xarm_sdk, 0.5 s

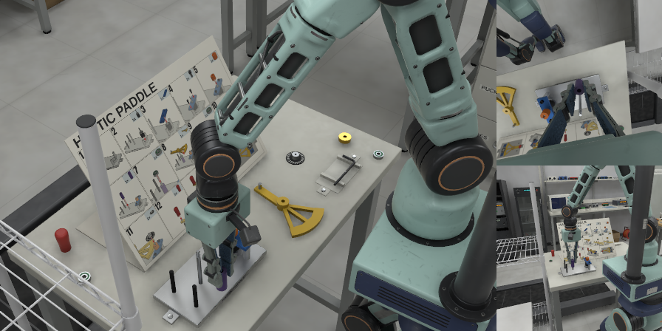R 303 244 115, 0 0 -100, 9 100 0, 19. Base. Camera -88 796 1008, 38 -62 -69, -86 -52 0
arm.set_servo_cartesian([302.6, 243.7, 114.9, 179.8, 0.1, 175.0])
arm.set_gripper_position(114)
base.move(0.0, 0.0, 0.0)

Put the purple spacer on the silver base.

arm.set_servo_cartesian([363.7, 223.8, 156.5, 179.9, 0.1, 175.0])
arm.set_gripper_position(0)
base.move(-0.1, 0.0, 0.0)
